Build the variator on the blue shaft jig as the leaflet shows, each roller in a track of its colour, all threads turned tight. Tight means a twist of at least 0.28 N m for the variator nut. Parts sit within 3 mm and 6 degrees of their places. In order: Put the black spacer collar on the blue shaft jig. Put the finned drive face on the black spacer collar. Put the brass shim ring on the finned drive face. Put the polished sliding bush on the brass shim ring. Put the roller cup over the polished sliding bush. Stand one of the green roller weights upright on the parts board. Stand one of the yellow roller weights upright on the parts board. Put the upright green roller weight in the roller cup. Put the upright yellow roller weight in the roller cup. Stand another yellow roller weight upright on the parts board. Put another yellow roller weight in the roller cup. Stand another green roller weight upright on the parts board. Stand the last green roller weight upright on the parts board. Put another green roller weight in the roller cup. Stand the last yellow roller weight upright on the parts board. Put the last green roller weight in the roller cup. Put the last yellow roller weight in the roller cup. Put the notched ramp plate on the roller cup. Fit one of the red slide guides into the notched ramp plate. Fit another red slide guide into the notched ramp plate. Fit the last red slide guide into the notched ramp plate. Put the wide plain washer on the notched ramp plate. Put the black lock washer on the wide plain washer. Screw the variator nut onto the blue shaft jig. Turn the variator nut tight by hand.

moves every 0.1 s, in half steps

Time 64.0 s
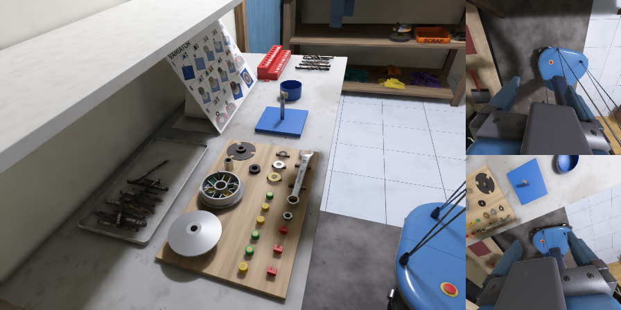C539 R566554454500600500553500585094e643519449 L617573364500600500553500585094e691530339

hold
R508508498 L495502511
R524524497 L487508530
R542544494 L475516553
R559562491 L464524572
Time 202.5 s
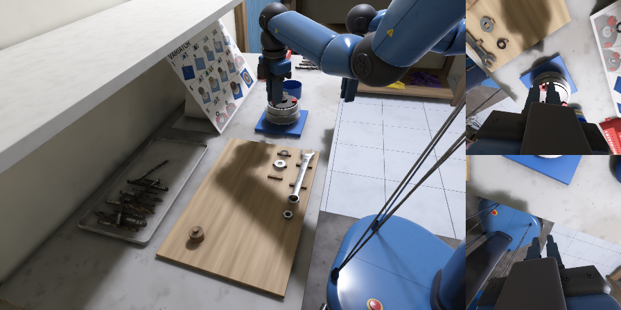C539 R581615459500600500483500598017e654561428 L523607452500600500449501586017e562550382

L505516537502464501500
L501508513
L499502502500496500500
hold
hold
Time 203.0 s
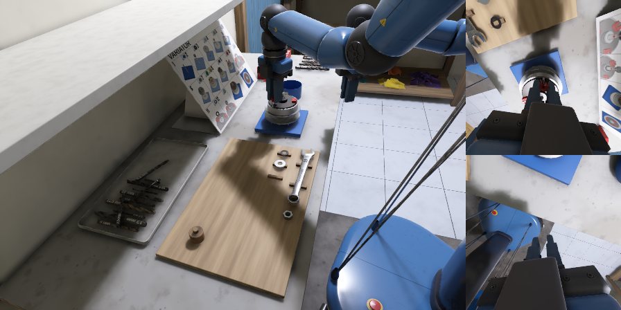C539 R581615459500600500483500598017e654561428 L524609457500600500435500576017e561548386

L503502499
L503506499501498498500
L502506501
L500506500
L499508497
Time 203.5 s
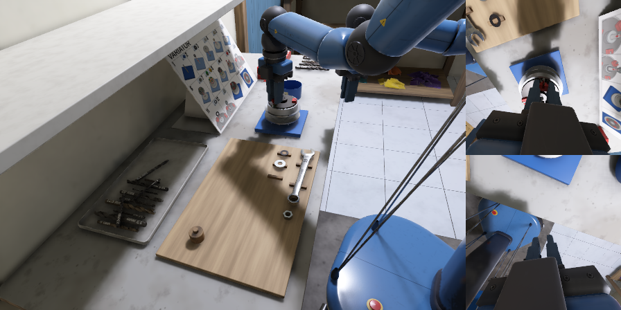C539 R581615459500600500483500598017e654561428 L524610457501600500435500576017e561548386

L499508494
L498506496
L498504499
L497504501
L496502502
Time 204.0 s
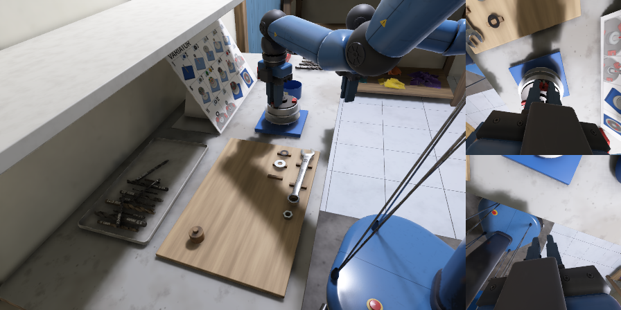C539 R581615459500600500483500598017e654561428 L524612457501600500435500576017e561548386

L500500500
L502500497
L501502498
L500502500
L500502500
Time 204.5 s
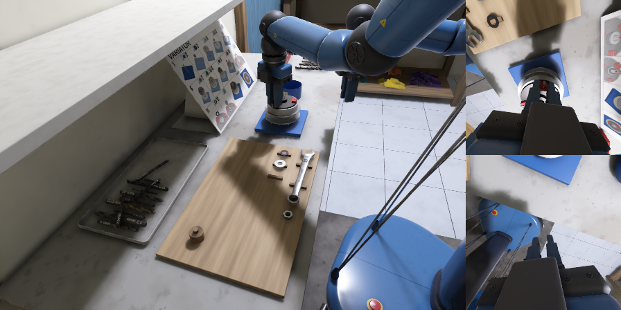C539 R581615459500600500483500598017e654561428 L524612457501600500435500576017e561548386

L500504500
hold
hold
hold
R500500500500500500524 L500500500500500500510
L500500500500500500507
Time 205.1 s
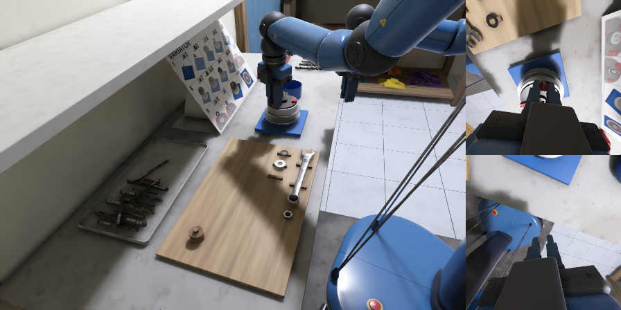C539 R581615459500600500483500598017e654561428 L524613457501600500435500576017e561548386

hold
hold
hold
hold
R496500495 L500490500
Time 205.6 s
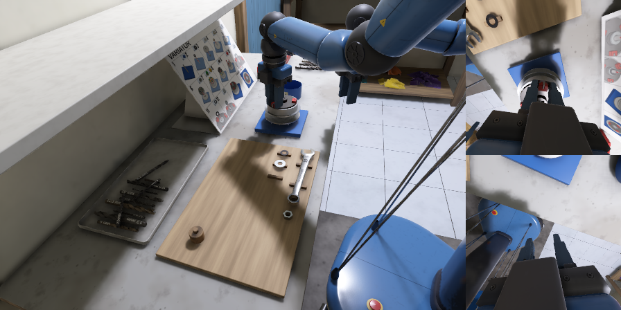C539 R581615459500600500483500598041e654561428 L524613457501600500435500576024e561548386

R486502486 L499470497
R468504472 L493464478
R447508453500502500500 L475482443504500498500
R433510439500504500500 L462502415507500493500
R425510432 L456510404507500490500
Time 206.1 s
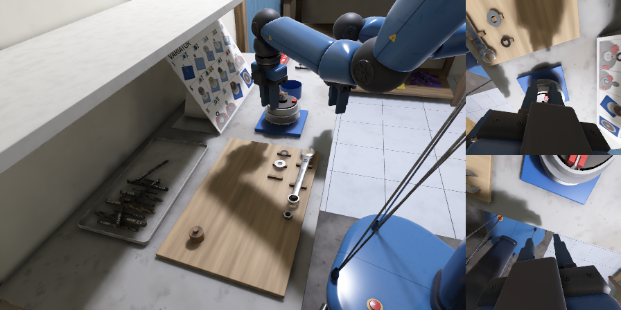C539 R568617447500600501484500599041e648562432 L518608443504600504435500576024e561552377

R424512430500502500500 L456510404506500492500
R424512430499504502500 L457510405504500493500
R425512432 L459510406504500493500
R425512432499504502500 L459510406506500492500
R424512430 L457510405507500493500
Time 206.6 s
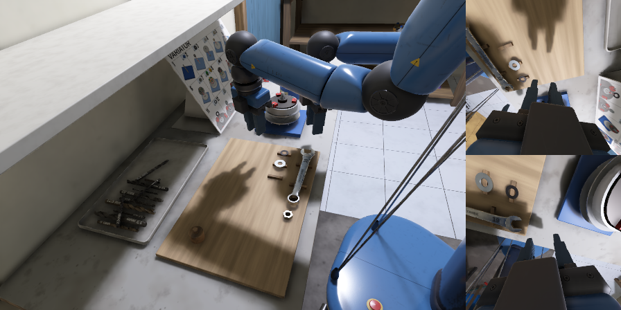C539 R547621428500600501487499599041e629561433 L506611417511599510435500576024e561557362

R424512430498502499500 L457508405506500494500
R424510430498502499500 L457510405504500493500
R425510432499504502500 L459510406506500492500
R429510436 L461508410506500492500
R439510443499502502500 L465508419503500495500
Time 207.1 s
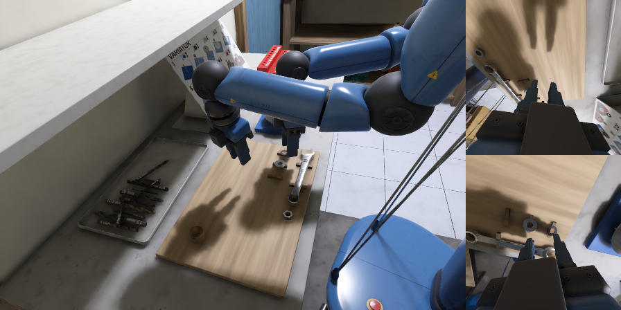C539 R527624410500600500490500599041e607555426 L495614391518597516435500576024e559558353

R454506457 L473506439502500497500
R472502474 L484502466
R486500488 L491500485500500500500
R498500496500502500500
R500500500
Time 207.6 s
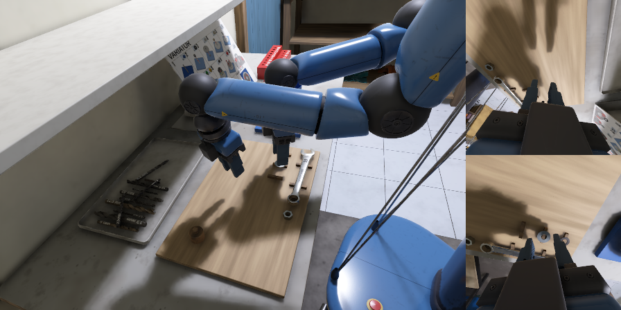C539 R522625404500600500491500600041e598550423 L492614384519597517435500576024e557558351

hold
hold
R500512500
R500524500
R499524502
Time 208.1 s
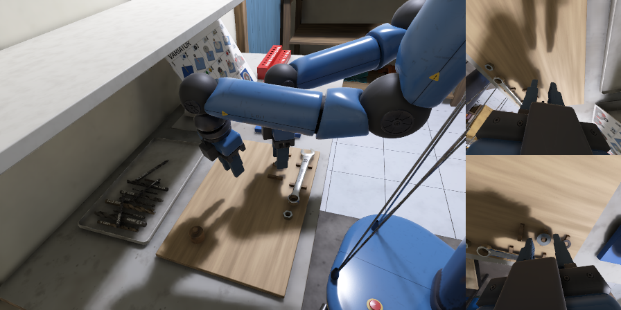C539 R522628404500600500491500600041e597549423 L492614384519597517435500576024e557558351

R500520500
R502512501
hold
hold
hold
R501500498500500500480 L501498498501500498510
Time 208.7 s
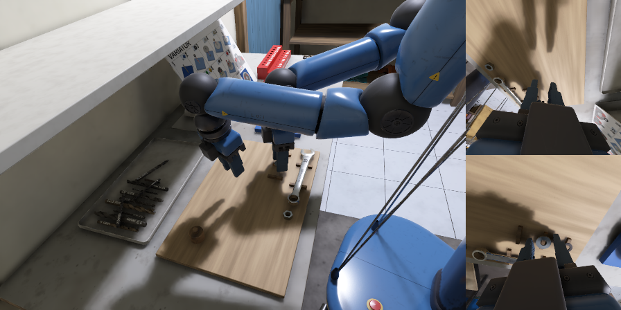C539 R522630405500600500491500600041e596549422 L492614384519597517435500576024e557558351

hold
L500500500
hold
hold
hold
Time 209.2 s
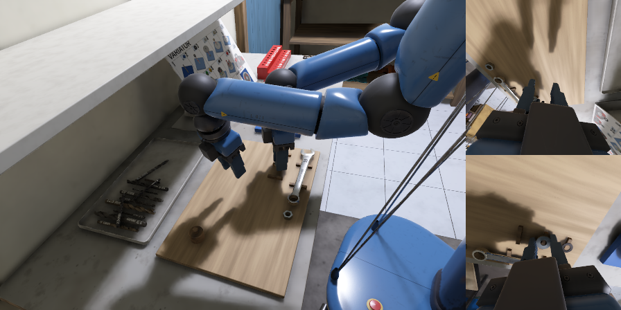C539 R522630404500600500491500600029e596549422 L492614384520596517435500576034e557558351

R501490510
R503472524
R510460547500502500500 L508502506499504502500
R513452575500504500500 L519504518498514506500
R514448591500506500500 L537510534499530512500
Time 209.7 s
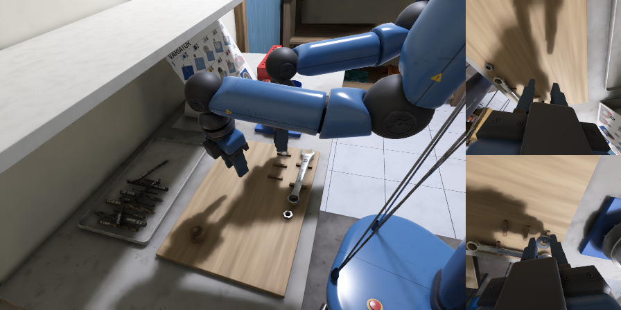C539 R523621417500600500493500600029e601552427 L494615387518597515441498580034e558558351

R516448595500506500500 L555516551502544516500
R516448595500506500500 L567520559501554517500
R516448595501506498500 L569520562498558518500
R515448594501506498500 L569520562496558517500
R514448595 L569520562495556516500
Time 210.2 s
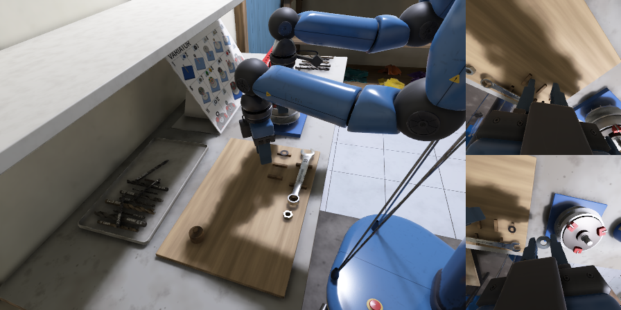C539 R527608441500600499498501600029e607555436 L511620402509599507484494599034e571561352

R514452595500506500500 L567520561496556514500
R515460596502508501500 L564518559495554511500
R513484578503506499500 L550514548494542508500
R507520543501504498500 L533508529497526505500
R502534516 L517504514499514502500
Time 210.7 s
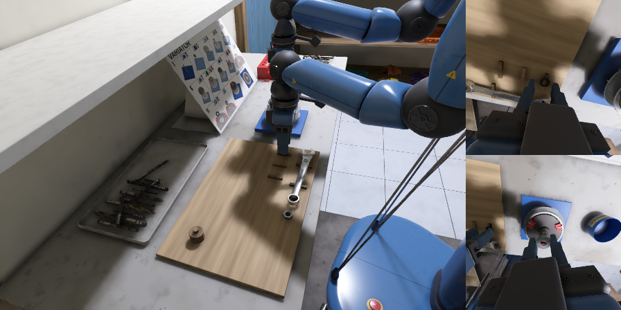C539 R531603462500600500503500600029e607555442 L526625416500600500528500596034e575561353

R501520503
hold
hold
hold
R500502500 L499512502
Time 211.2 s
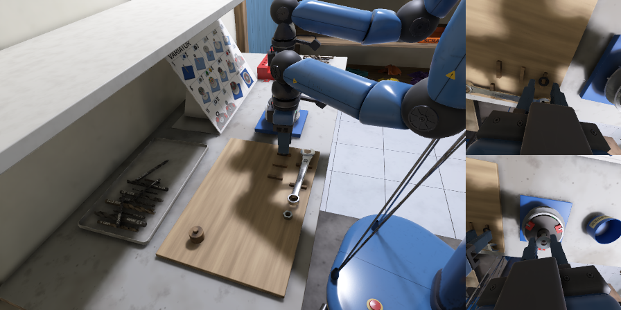C539 R531605463500600500503500600029e608555442 L526625416500600500529500596034e575561353

R500506500 L499524502
R500508500 L498524499
R501508498 L500520500502500501500
R501508498 L500512500
R500510500
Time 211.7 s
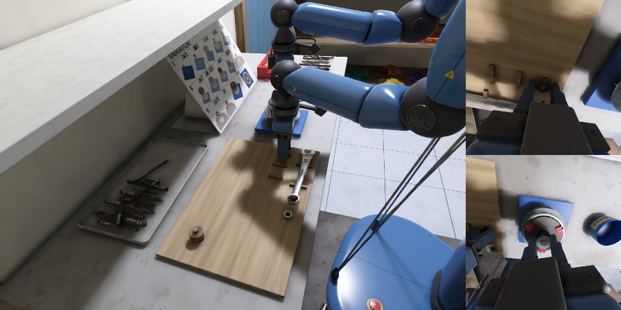C539 R531607462500600500503500600029e608555442 L526630416500600500529500596034e575561354

R500516500
R500520500
R500516500
R500510500
hold
